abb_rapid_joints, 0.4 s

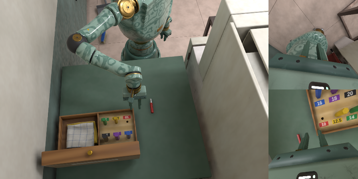R joints 49 98 -55 114 97 -81 -87, 382 -540 957, 21 -21 -96, -73 -69 -1, 31. L joints -20 36 -52 86 10 -50 -24, 38 256 515, -1 1 -100, 99 -16 -1, 24. Torso joints 322. Base. Camera 738 -955 2086, -32 38 -87, 78 62 -2
T_ROB_R: MoveAbsJ [49.2,98.5,-55.2,114.3,97.0,-80.8,-87.1], vmax, fine, tool0;
T_ROB_R: g_MoveTo 31.4;
T_ROB_L: MoveAbsJ [-19.6,36.2,-52.1,86.1,10.2,-49.5,-24.0], vmax, fine, tool0;
T_ROB_L: g_MoveTo 23.9;
Set_torso [321.7];
Set_base [0.0,0.0,0.0];

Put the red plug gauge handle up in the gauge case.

T_ROB_R: MoveAbsJ [53.1,81.4,-48.9,98.7,117.3,-105.8,-84.6], vmax, fine, tool0;
Set_base [0.1,0.0,0.0];
